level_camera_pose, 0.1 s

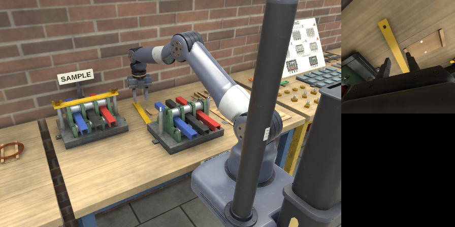R -148 570 1143, 1 100 0, 96 -1 29, 44. Base. Camera 633, 0 50 87, 100 0 0
R463643536501600500596499529044 B500500500

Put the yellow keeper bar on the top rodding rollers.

R461648536500600500593500537044
